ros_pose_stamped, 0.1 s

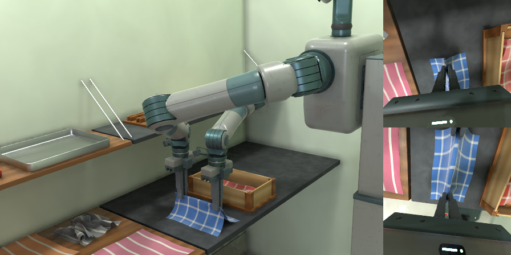R 388 252 79, 1 1 -100, -1 -100 -1, 9. L 562 249 79, 2 -1 -100, -1 -100 1, 9. Base. Camera -551 1476 816, 63 -73 -27, -77 -64 -4
right_pose: {position: {x: 0.3885, y: 0.2520, z: 0.0790}, orientation: {x: -1.000, y: 0.007, z: -0.006, w: 0.003}}
right_gripper: {position: 0.0086}
left_pose: {position: {x: 0.5623, y: 0.2493, z: 0.0789}, orientation: {x: 1.000, y: -0.007, z: 0.008, w: 0.003}}
left_gripper: {position: 0.0089}
base: {forward: 0.0000, left: 0.0000, turn_left: 0.000}

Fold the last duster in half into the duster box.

right_pose: {position: {x: 0.3888, y: 0.2517, z: 0.0950}, orientation: {x: -1.000, y: 0.008, z: -0.009, w: 0.000}}
right_gripper: {position: 0.0044}
left_pose: {position: {x: 0.5623, y: 0.2497, z: 0.0947}, orientation: {x: 1.000, y: -0.007, z: 0.010, w: 0.004}}
left_gripper: {position: 0.0042}
base: {forward: 0.0000, left: -0.0001, turn_left: 0.000}
